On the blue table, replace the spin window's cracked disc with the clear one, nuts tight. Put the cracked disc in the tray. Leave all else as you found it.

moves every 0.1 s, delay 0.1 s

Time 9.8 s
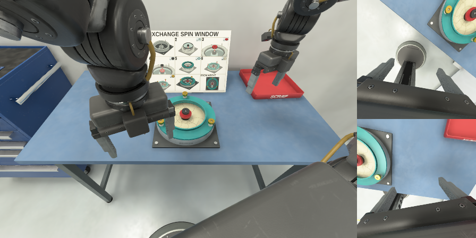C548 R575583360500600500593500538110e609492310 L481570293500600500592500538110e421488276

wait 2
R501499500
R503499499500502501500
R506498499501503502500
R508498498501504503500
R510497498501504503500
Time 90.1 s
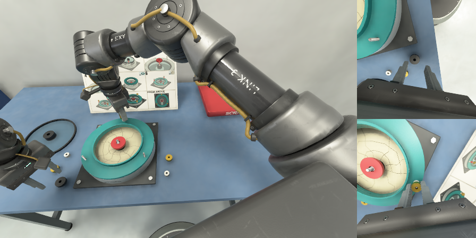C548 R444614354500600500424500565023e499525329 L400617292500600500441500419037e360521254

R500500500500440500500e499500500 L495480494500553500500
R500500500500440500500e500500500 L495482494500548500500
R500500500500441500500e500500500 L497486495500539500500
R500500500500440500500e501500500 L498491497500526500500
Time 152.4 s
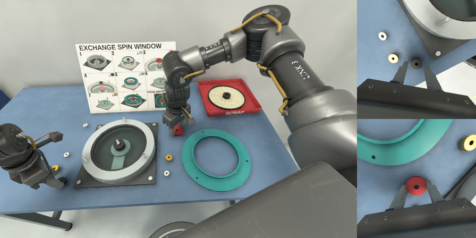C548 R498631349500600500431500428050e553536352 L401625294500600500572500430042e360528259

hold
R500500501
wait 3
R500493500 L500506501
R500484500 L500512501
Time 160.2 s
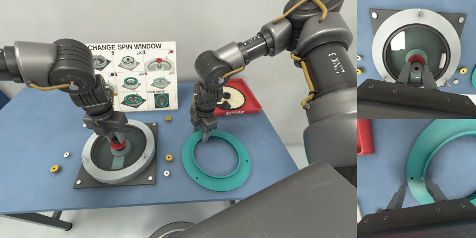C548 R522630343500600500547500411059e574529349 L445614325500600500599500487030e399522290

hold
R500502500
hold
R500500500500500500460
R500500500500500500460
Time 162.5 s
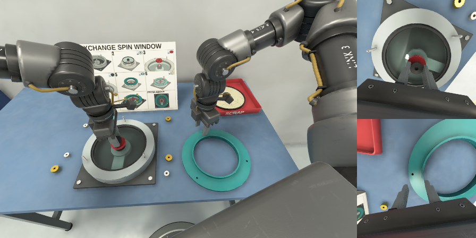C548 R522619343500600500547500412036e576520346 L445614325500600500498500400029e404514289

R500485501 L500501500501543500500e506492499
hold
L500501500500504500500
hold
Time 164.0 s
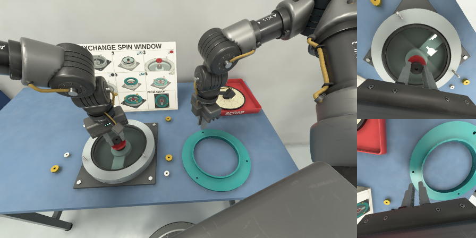C548 R522615343500600500547500412012e577518345 L445615325500600499407499463029e408509288

R500501500500500500540 L500500500500556499500
R500506500500500500540 L500500501500556499500
R500513499500500500534 L500500500500556499500e499501500
R500519499 L500500500500556499500
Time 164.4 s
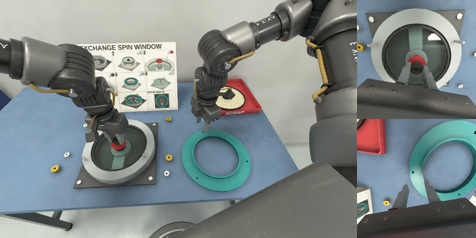C548 R522617343500600500547500412055e576520346 L445615325499600499408500539029e410508288

R499522499 L501500500500556499500e496503500
R500519499 L501500500500556499500
R501513499 L501500500500555499500e498501500
R500506499 L501500500500556499500e496503500
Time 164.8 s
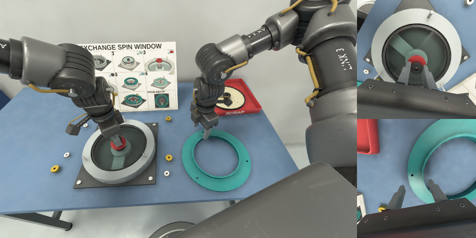C548 R522625342500600500547500412060e575525348 L445615325499600500463500593029e410508288

L501500500500556499500
L501500500500557499500e497503500
L501500500500557499500
R501500500 L501500499500556499500
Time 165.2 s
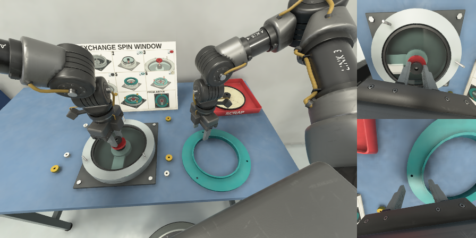C548 R522625342500600500547500412060e575525348 L445614325499600500540500592029e409508288

L501501499499552499510
L501501499499535499500
hold
hold
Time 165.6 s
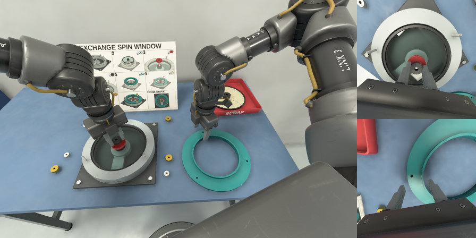C548 R522625342500600500547500412060e575525348 L445615325500600500579500561039e411506287

L499500500500496500500
L499499500500476500500
L500499500500455500500
L500500500500443500500
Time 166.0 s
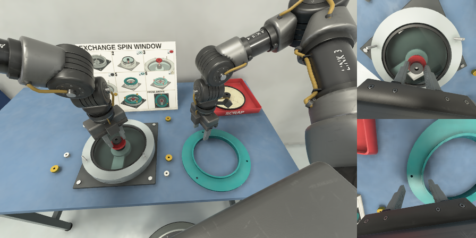C548 R522625342500600500547500412060e575525348 L445614325500600500557500583039e409508288

L500500500500441500500
L500500500500441500500e493509502
L500500500500440500500
L500500500499440500500
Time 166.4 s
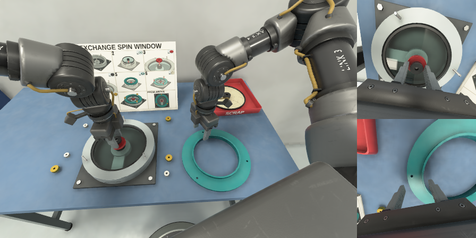C548 R522625342500600500547500412060e575525348 L445615325500600500477500597039e405512288

L500500500499440500500
L500500500500441501500
L500500500500440501500e495509502
L500500500500440500500
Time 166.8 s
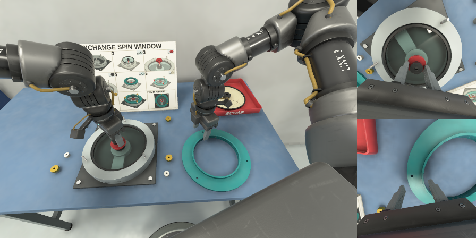C548 R522625342500600500547500412060e575525348 L445615325500600500412500548039e402517289

L500500500500440500500
L500500499499440500500
L500500500499440500500e496509502
L500500500500441501500
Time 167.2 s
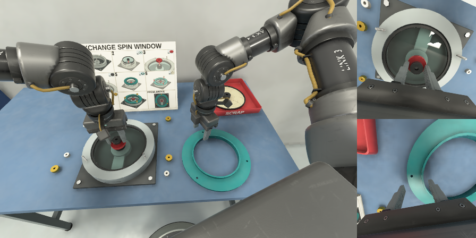C548 R522625342500600500547500412060e575525348 L445615325501600499406500466039e400521290

L500499500500441501500
L500500499500440501500e497507501
L500500500500440500500e500499500
L500500500500440500500
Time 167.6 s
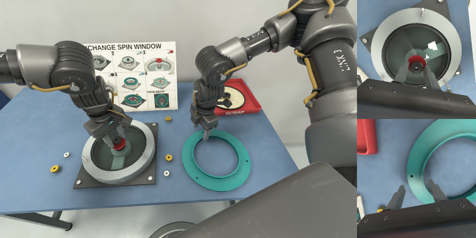C548 R522625342500600500547500412060e575525348 L445615325500600500461500408039e399523291

L500499500499440500500e501498500
L500500499499440500500e500498499
L500499500500440500500
L500500499500440500500e500501500
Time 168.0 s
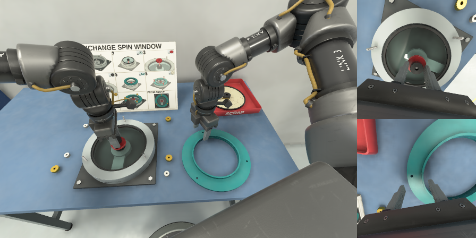C548 R522625342500600500547500412060e575525348 L445614325500600500542500409039e398524291

L500500500500444500500e502498500
L500500500500464500500
L500500500499485500500
hold
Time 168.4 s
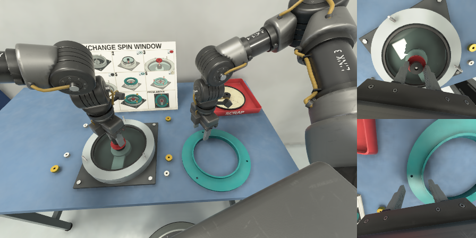C548 R522625342500600500547500412060e575525348 L445614325500600500583499444039e398523291

L500500500500500500461
hold
hold
hold
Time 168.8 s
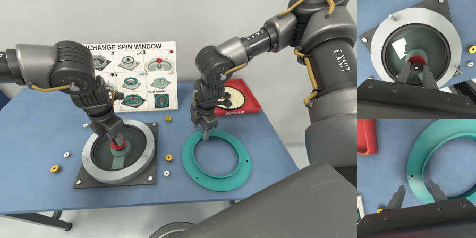C548 R522625342500600500547500412060e575525348 L445615325500600500583499444031e399523291

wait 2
R500501501 L500500500500524500500
R500502501 L500500500500547500500e505490499
R500505501 L500500500500559500500
R500507500 L500500500500560500500
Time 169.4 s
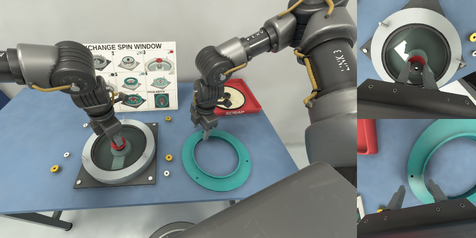C548 R522626342500600500547500412060e575526348 L445615325500600499554499416031e400521290

R500511500 L500500500500560499500e505488497
R500513500 L500500500500560499500
R500511500 L500500500500559500500
R500508500500500500460 L500500500501559500500
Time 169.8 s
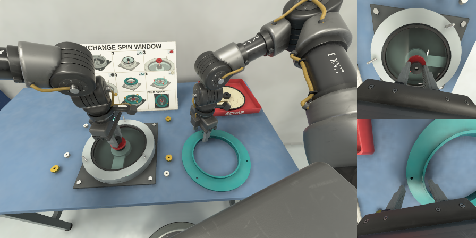C548 R522630342500600500547500412060e574529349 L445615325500600499473499404031e403516290

R500504500500500500460 L500500500501560499500e507488497
R500501500500500500460 L500500500500560500500
R500499501500500500460 L500500500501560500500
R500499501500500500490 L500500500501559499500
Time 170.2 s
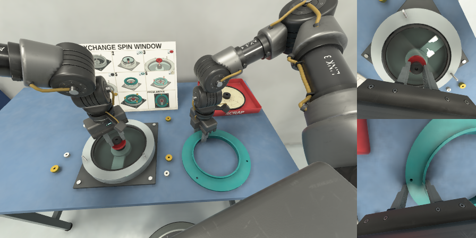C548 R522632342500600500547500412045e573530350 L445615325500600499411499455031e406512289

R500499500500500500490 L500500500500560499500e509488498
R500499500500500500490 L500500500500560499500
L500500500500560499500e502496499
L500499500500560499500
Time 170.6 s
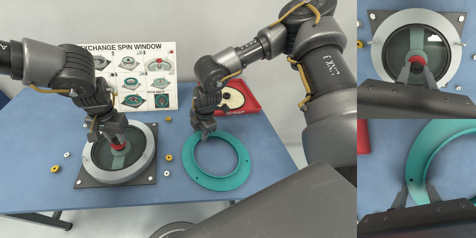C548 R522632343500600500547500412044e573530350 L445615325499600499407500536031e409508288

L500499500500560499500e498501499
L500499500500560499500
L500499500500560499500e498500499
L500500500500560499500e497501500
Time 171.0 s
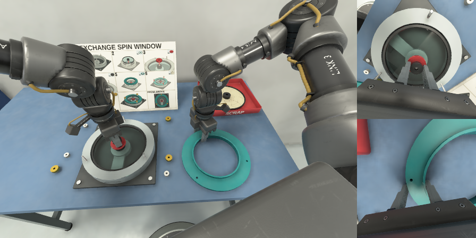C548 R522632342500600500547500412044e574530350 L445615325499600500465500594031e410507288

L500500500500559499500
L500500500500560499500e498501500
L500500500500560500500
L500500500500556500510
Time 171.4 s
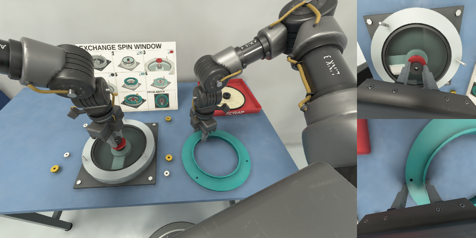C548 R522632343500600500547500412044e573530350 L445615325500600500546500589031e409508288

L500499500500537500508
hold
hold
L500500499500496500500
